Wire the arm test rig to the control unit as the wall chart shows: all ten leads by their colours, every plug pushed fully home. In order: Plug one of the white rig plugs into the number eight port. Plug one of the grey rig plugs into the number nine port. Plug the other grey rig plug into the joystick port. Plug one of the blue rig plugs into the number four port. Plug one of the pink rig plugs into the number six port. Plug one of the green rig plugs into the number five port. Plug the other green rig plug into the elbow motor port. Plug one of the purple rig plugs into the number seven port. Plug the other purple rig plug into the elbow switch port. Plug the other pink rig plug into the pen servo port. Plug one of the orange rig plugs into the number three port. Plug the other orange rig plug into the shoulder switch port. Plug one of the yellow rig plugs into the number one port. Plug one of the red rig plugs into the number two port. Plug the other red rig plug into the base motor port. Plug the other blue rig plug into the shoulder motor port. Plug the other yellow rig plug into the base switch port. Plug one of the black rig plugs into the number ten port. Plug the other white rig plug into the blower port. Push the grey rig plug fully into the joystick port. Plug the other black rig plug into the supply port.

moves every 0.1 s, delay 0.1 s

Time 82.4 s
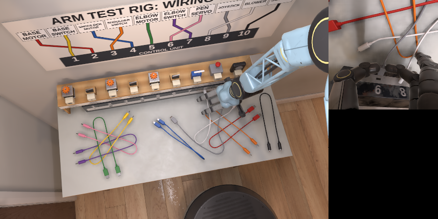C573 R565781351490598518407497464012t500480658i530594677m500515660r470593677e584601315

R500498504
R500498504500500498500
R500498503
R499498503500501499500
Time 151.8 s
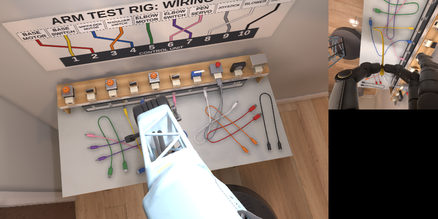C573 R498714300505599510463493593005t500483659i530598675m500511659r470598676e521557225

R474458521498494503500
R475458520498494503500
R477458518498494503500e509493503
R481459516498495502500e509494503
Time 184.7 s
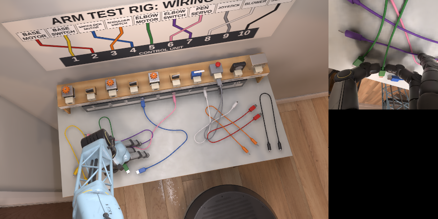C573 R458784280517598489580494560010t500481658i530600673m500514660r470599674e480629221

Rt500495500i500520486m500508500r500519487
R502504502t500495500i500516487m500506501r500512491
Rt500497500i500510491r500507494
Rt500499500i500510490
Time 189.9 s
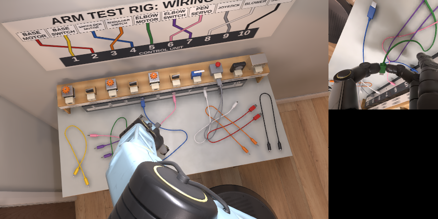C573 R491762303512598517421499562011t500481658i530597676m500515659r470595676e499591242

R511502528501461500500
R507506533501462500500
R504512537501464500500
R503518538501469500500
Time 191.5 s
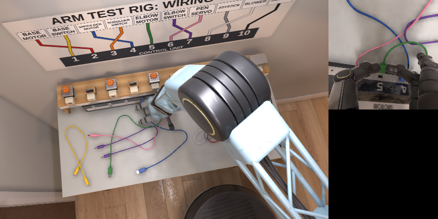C573 R497779339491597521405499467011t500481658i530597676m500515659r470595676e525604289

R500499504
R500500505500501500500
R500500505
R500499504
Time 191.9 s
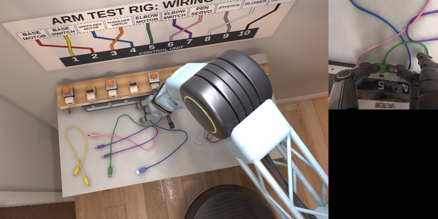C573 R497779341492597521405499468011t500481658i530597676m500515659r470595676e526605290

R499500504
R499501504
R499502503
R499502503
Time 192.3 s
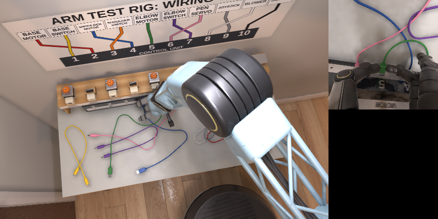C573 R497779343492597521405499468011t500481658i530597676m500515659r470595676e527605291

R499502504
R499500505
R500499504
hold
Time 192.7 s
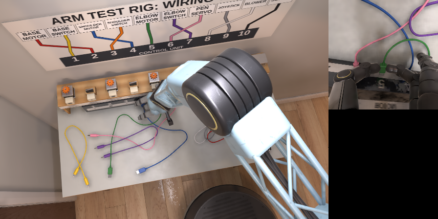C573 R496780344492597521405499468011t500481657i530597676m500515659r470595676e527606291

hold
R500500501500499500500
R499500502500497500500
R497500502501495500500
R495500502501494501500
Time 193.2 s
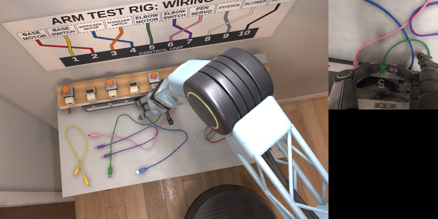C573 R496780345491597521406499466011t500481657i530597676m500515659r470595676e528607292

R494500502501495501500
R495500503
R495500504
R496500506
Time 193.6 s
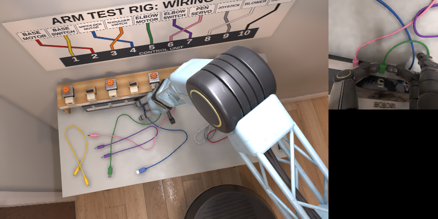C573 R496780345489597522408499461011t500480658i530597676m500515659r470595676e529607293

R497500507
R496500508
R495500510
R495499511
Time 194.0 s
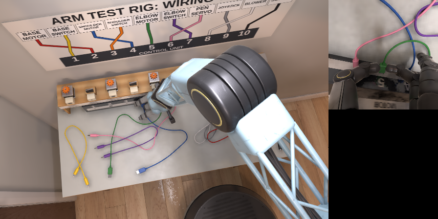C573 R496780346489597522408499461011t500481658i530597676m500515659r470595676e529607293

R495499509
R495500509
hold
hold
R498500504500499500500t500512494m500482491
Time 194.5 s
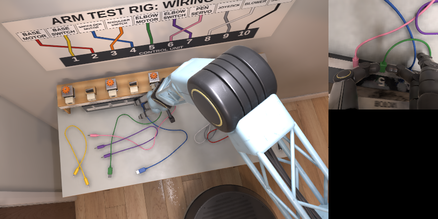C573 R495780347489597522408499461011t500481658i530597676m500515659r470595676e529607294

R500500500500500500500t500505498m500493497
R501501496498502501500t500499500m500499500
R502501493495504501500m500500499
R503502491494505502500m500500499
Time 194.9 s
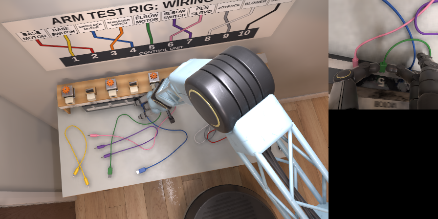C573 R495780346489597522407498463013t500480658i530597676m500516660r470595676e529607293

R503502490494505503500t500499499m500500499
R502502491493505503500t500497499m500501499
R502501493494505502500t500497500m500502500
R502501497496503502500t500498500i500505497r500506497
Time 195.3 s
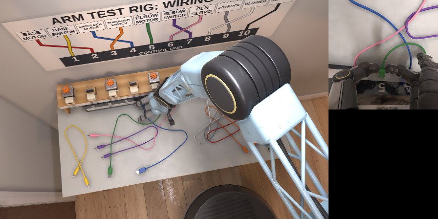C573 R496781342487598514405492470015t500478658i530597676m500517659r470595676e537607299

Rt500500501i500515491m500502500r500517491
Rt500501500i500516490m500501500r500520488
R500500500t500503500i500522484m500499501r500523484
Rt500506500m500496501
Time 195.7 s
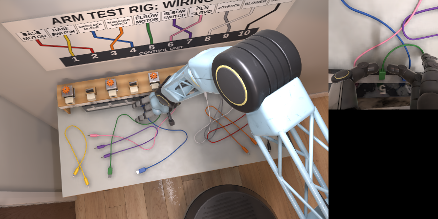C573 R497781341486598511404489473019t500477658i530609669m500519659r470609668e541608302

hold
Rt500504500m500495500
Rt500504500m500495500
Rm500495500
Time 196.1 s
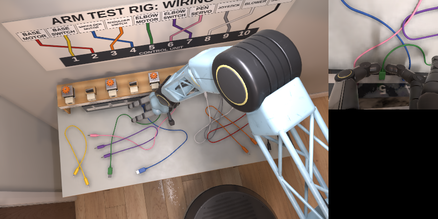C573 R497781341486598511404489473010t500482658i530624657m500515660r470624657e541608302

Rt500504500m500495500
Rt500504500m500495500
Rt500501499i500499501m500497498r500499501
Rt500503497i500494505m500494496r500494505
Rt500504497i500493506m500493496r500493506
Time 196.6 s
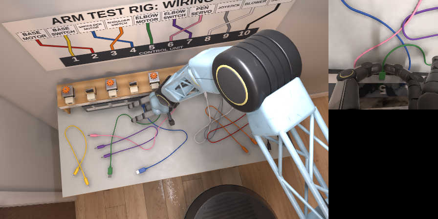C573 R497781341486598511404489473002t500485659i530625657m500510661r470624657e541608302

R499499502i500492506r500492506
R498498504i500492506r500492506
R497498507t500504498i500492506m500493497r500492506
R496499509t500505498i500492505m500492496r500492505
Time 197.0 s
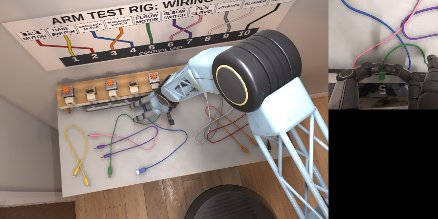C573 R496781341486598511404489473001t500485658i530615664m500510660r470615664e541608302

R497499509i500492505r500492505
R497498510i500492505r500492505
R497498510i500492505r500492505
Ri500492504r500492504
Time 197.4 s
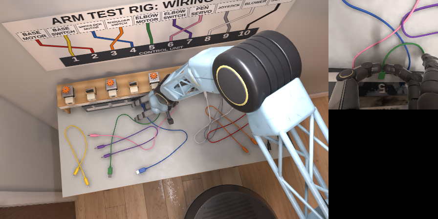C573 R496781342486598511404490474001t500486658i530606671m500510660r470605671e541608302

Ri500493503r500494503
hold
R498498509i500497501r500497501
R499498505500500500500t500502498i500506497m500496497r500505497
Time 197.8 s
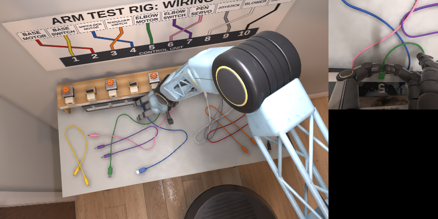C573 R496781342486598511404490474001t500486658i530596675m500510660r470597675e541608302

R501499500t500496500i500519489m500505499r500517490
R501499498t500492500i500521487m500510500r500527483
R501497498500500500500t500492500i500520486m500510500r500519487
R502489494i500513490r500511491
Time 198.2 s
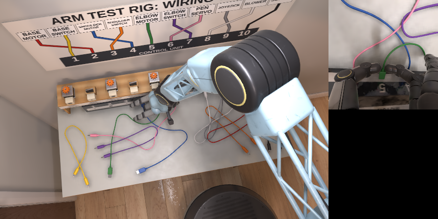C573 R496781342486598512404490474012t500481658i530615665m500516660r470618662e540607301

R503480489500502500500t500500501m500501500r500504496
R500473484500508500500t500498500m500502500
R495470480500516499500t500495500m500505500
R490466476500523499500t500494500r500503497
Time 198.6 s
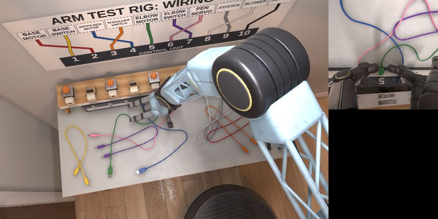C573 R496771337487598513402489483020t500478658i530624657m500521660r470621661e539599297

R488463472501527499500m500504500
R488460471501529499500e471466447
R487459471500530498500r500503497e478468448
R487465473500531498500e476475448
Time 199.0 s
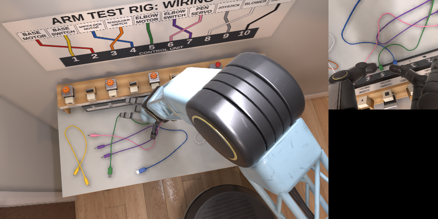C573 R491755325493598518403489523030t500473658i530624657m500525660r470619662e527584277

R485475474500531498500r500503497
R482484476500532498500r500506494
R478493478500534498500
R475501479500536498500
